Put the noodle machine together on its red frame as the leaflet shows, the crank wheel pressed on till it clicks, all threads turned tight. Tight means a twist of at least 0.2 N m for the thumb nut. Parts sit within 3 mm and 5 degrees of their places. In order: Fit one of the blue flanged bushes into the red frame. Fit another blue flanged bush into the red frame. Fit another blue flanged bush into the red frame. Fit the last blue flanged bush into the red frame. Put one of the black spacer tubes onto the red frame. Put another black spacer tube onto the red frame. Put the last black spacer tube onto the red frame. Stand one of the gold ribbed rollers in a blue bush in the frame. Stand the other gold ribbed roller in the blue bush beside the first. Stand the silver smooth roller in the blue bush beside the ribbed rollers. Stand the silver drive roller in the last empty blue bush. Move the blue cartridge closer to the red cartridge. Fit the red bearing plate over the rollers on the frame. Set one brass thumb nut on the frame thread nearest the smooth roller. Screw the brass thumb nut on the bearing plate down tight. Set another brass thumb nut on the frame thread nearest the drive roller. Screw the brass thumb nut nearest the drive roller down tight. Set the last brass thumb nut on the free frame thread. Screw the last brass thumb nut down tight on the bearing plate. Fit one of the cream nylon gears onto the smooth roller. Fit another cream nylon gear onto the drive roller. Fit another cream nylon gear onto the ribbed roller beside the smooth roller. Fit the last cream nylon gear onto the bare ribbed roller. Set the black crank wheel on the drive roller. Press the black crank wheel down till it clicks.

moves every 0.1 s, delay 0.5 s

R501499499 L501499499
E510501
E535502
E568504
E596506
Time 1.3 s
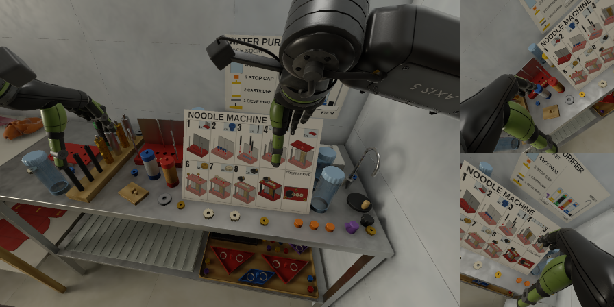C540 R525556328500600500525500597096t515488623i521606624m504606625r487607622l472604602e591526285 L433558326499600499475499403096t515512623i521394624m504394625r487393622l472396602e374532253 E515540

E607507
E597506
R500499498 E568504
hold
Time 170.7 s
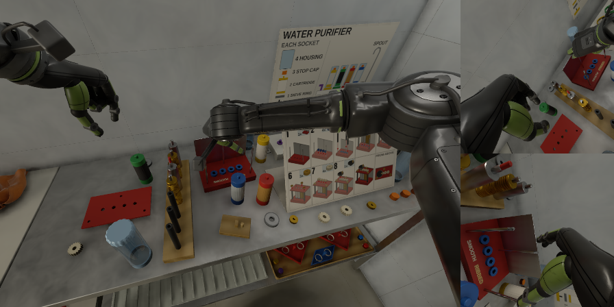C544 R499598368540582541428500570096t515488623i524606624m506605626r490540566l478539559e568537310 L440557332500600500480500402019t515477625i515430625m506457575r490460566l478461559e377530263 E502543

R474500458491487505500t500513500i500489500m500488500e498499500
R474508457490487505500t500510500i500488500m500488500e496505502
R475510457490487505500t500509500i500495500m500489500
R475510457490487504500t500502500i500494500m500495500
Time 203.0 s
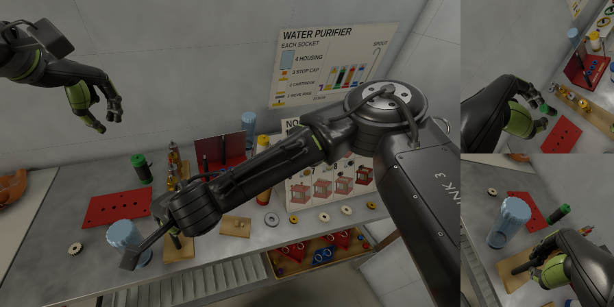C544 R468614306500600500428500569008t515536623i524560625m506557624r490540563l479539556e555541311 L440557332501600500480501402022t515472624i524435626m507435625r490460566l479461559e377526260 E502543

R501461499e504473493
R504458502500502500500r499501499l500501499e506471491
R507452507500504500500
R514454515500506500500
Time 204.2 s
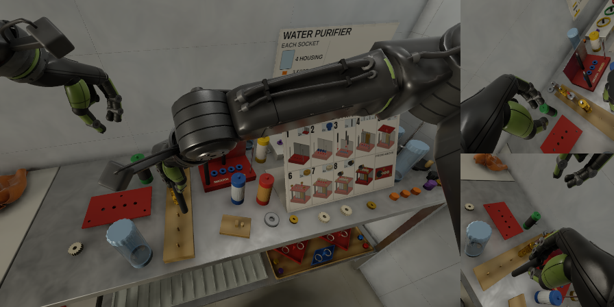C544 R476580316499600500435499576008t515536624i524559626m506557624r490543556l478542551e569522305 L441557332501600501480501402022t515472624i524435626m507435625r490460566l479461559e378526261 E502543

R534490540501507500500
R535490541501507500500t502510497i499492497m499497498
R534490540500506500500
R534492539500506500500e506504499
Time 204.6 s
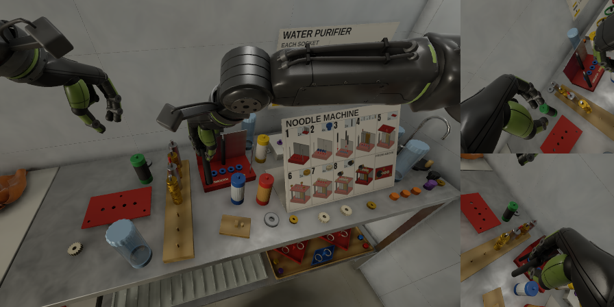C544 R490575334500600500443500582008t515536624i524559626m506557624r490543556l478542551e581523302 L440557332501600500480501402022t515472624i524435626m507435625r490460566l479461559e377526260 E502543

R533496539501506500500t502511496i498492497m500497499e503504500
R527506531501505500500t502513496
R515520516500504500500t502514496i498491497m500496499
R505521504m500495498
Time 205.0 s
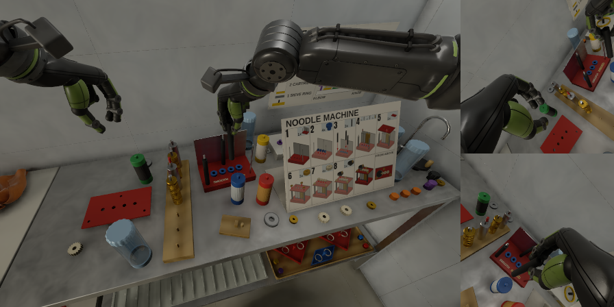C544 R505572352500600500451500587007t515536624i524559626m506556624r490543556l478542551e588526301 L440557332501600501480501402022t515472624i524435626m507435625r490460566l479461559e377526260 E502543

R501511499501501500500i497490497
hold
R501499498t503511496i498491496m500496498
Rt503509497i499492497m500498499
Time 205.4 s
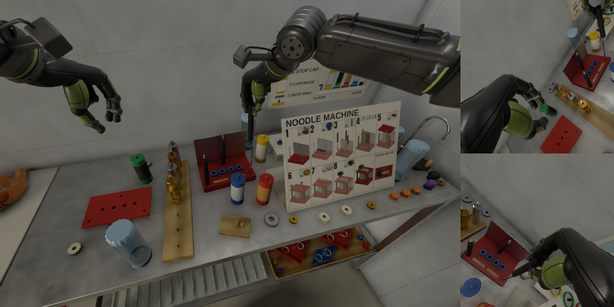C544 R518571368500600500458500591007t515536623i524559625m506556624r490543556l478542551e590529301 L440556332501600500480501402022t515472624i524435626m507435625r490460566l479461559e377526260 E502543

hold
Rt502509497
R503498500
R505497501501500501500
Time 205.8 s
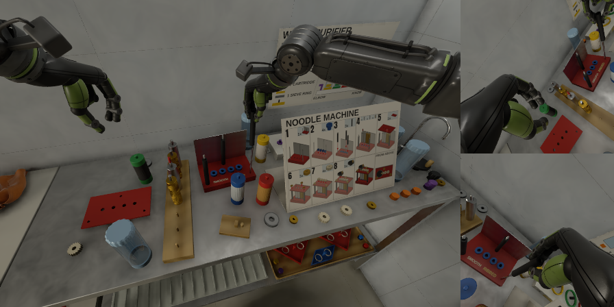C544 R519577369500600500460500592006t514536624i524559626m506556624r490543556l478542551e591532301 L440556331501600500480501402022t515472624i524435626m507435625r490460566l479461559e377526260 E502543

R506497501501500502500
R506498501501500502500
Rt502511497i498491497m500497499
hold
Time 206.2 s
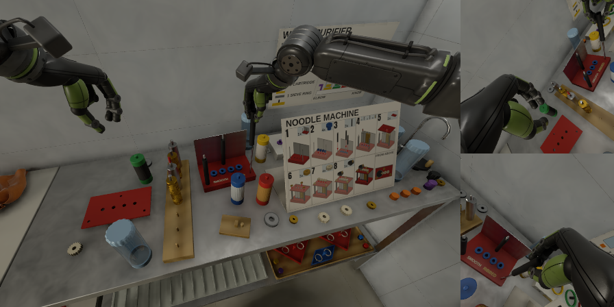C544 R519577369500600500460500592007t515536624i524559625m506556624r490543556l478542551e591532301 L440556332501600500480501402022t515472624i524435626m507435625r490460566l479461559e377526260 E502543

hold
Rt503512496
Rm500496498
hold
